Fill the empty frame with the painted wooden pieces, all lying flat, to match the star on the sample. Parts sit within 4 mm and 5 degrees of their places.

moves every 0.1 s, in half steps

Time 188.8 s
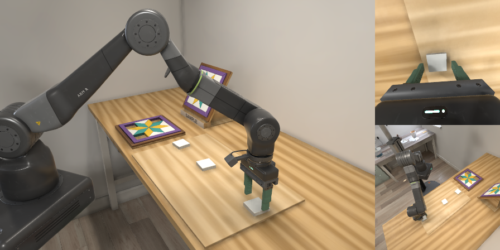C523 R545634424500600500459500591070e475514434

hold
R498510501
R498520501
R499518498
R499510498500502500460
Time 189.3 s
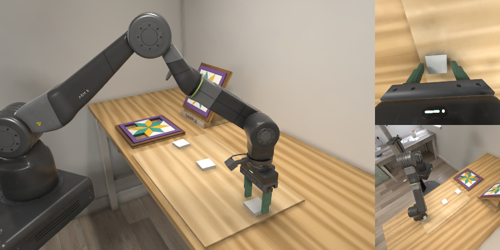C523 R545636424500600500459500591070e476516434

R497504500500502500460
R497500500500500500460
R497498500
R497498500500500500460
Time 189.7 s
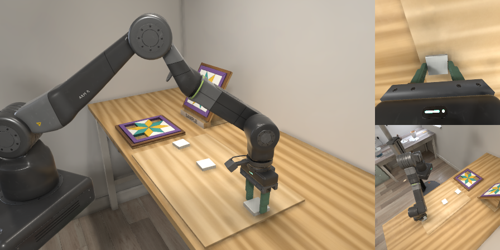C523 R545637423500600500459500591054e476517434

R498498501500500500490
R498498501500500500490
R497498500500500500490
hold
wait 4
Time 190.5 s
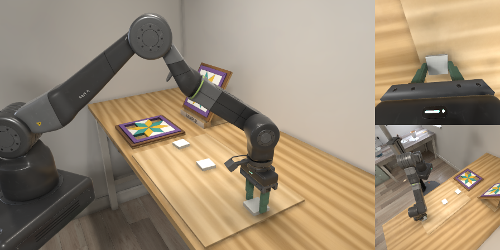C523 R545637424499600500459500591053e476517434

R498480501
R497462502
R485458513
R471464531
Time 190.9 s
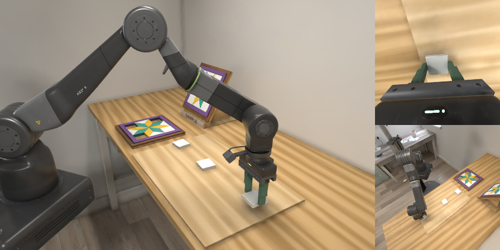C523 R543631426500600500459500591053e474513435

R453470554500498500500
R437474570
R427480580500498500500
R425486587
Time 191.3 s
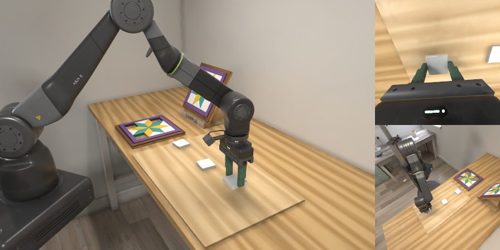C523 R529626442500600500458500591053e465503443

R421492589500498500500
R421496589
R421498589501498502500
R421498589
